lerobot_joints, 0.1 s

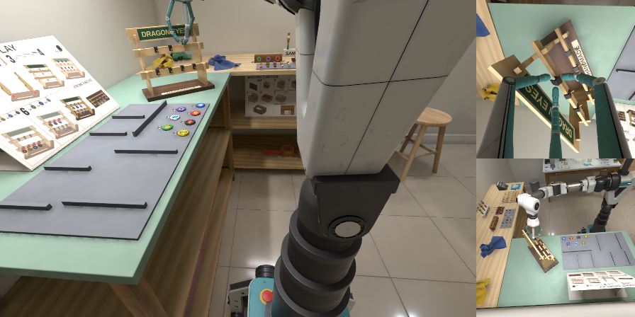R joints 84 88 -56 60 -105 95 85, 458 -783 1028, 21 -17 -96, 45 89 -6, 28, tips 0 -20 199, 18 10 199, -18 10 200. Torso joints 303. Base. Camera 118 256 1143, 10 -81 -58, -99 -9 -5
{"j1.pos": 84.2, "j2.pos": 87.7, "j3.pos": -56.0, "j4.pos": 59.6, "j5.pos": -105.4, "j6.pos": 94.5, "j7.pos": 85.4, "grip.pos": 16, "thumb_x.pos": 0.0, "thumb_y.pos": -19.9, "thumb_z.pos": 199.3, "index_x.pos": 17.8, "index_y.pos": 10.2, "index_z.pos": 199.1, "middle_x.pos": -17.6, "middle_y.pos": 9.9, "middle_z.pos": 199.8, "t1.pos": 302.9, "forward.pos": 0.0, "left.pos": 0.0, "turn_left.pos": 0.0}

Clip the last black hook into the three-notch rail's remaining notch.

{"j1.pos": 86.1, "j2.pos": 87.5, "j3.pos": -54.3, "j4.pos": 60.3, "j5.pos": -107.4, "j6.pos": 97.8, "j7.pos": 85.4, "grip.pos": 16, "thumb_x.pos": 0.0, "thumb_y.pos": -20.1, "thumb_z.pos": 199.3, "index_x.pos": 18.0, "index_y.pos": 10.2, "index_z.pos": 199.1, "middle_x.pos": -17.5, "middle_y.pos": 10.0, "middle_z.pos": 199.8, "t1.pos": 302.9, "forward.pos": 0.1, "left.pos": 0.1, "turn_left.pos": 0.0}
